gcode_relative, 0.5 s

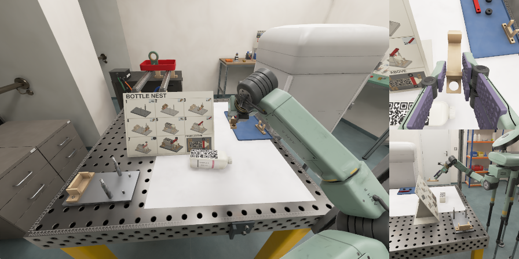R 759 -162 215, 70 -5 -71, -7 -100 1, 23. Base. Head 0 34. Camera 244 0 503, 83 0 -56, 0 -100 0

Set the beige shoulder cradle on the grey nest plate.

G91 G1 X-60.5 Y100.3 Z-14.8 A0.0 B0.1 C6.6 S13.1
